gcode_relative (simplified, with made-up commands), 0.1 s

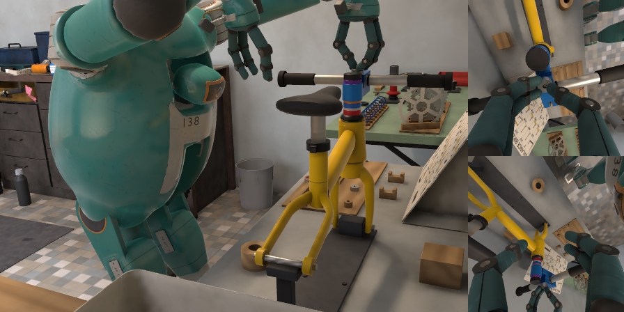R 319 -50 391, 16 22 -96, -81 59 0, 58, tips 0 -38 145, 12 37 147, -12 37 147. L 467 128 384, 0 0 -100, -96 27 0, 6, tips 0 9 142, 12 -14 146, -12 -14 146. Base. Camera 743 -920 522, -47 83 -30, 88 47 -6

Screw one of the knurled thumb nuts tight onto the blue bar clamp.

T1 G91 G1 X0.0 Y0.0 Z0.0 A0.0 B0.0 C0.0 S57.6
T2 G91 G1 X0.0 Y0.0 Z0.0 A0.0 B0.0 C0.0 S0.3
T2 M100 (thumb) 0.0 6.0 5.0
T2 M100 (index) 0.0 -6.0 3.1
T2 M100 (middle) 0.0 -5.0 4.0
